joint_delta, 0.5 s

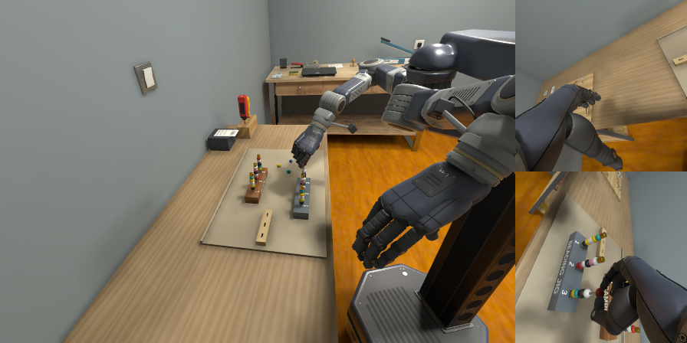R joints 88 87 -100 121 73 -42 -18, 429 -279 917, 26 -22 -94, 65 76 1, 5, tips 17 32 107, 18 60 108, 6 44 69, -10 41 61, -22 39 56. L joints -49 96 61 116 -74 -98 -63, 443 229 1088, 0 0 -100, -100 0 0, 96, tips 15 12 123, 21 -106 124, 4 -106 125, -13 -107 122, -28 -104 102. Torso joints 543. Base. Camera 669 457 1402, -9 -83 -55, -98 15 -8

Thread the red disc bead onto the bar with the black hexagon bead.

R493495494497487497508498t500501499i500498499m500500501r500500500l500500500 B500500500
